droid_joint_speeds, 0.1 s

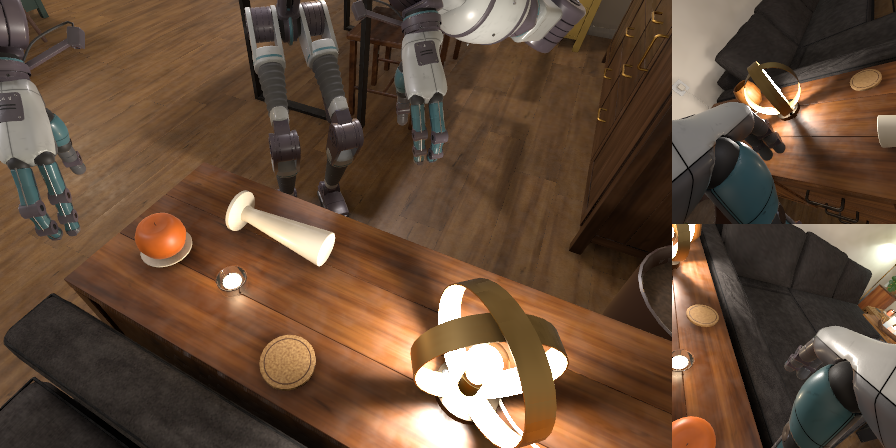R joints 33 94 -6 115 70 -48 34, 659 -517 827, 0 0 -100, 100 0 0, 119, tips 21 -14 152, 30 130 154, 6 130 155. L joints 92 39 -60 128 37 -98 63, 660 63 820, 1 4 -100, -99 10 -1, 101, tips 22 3 153, 30 -118 155, 6 -119 154. Torso joints 292. Camera 1207 -251 1248, -64 19 -74, 29 96 0

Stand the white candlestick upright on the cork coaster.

[0.02, 0.03, -0.02, 0.00, 0.03, 0.02, 0.00, 0.00, 0.000, 0.000, 0.000, 0.000, 0.000, 0.000, 0.000, 0.000, 0.000, 0.16, -0.41, -0.35, -0.18, -0.14, 0.08, -0.35, 0.22, 0.000, 0.025, 0.010, 0.000, -0.038, -0.001, 0.000, -0.053, 0.000, -0.009]
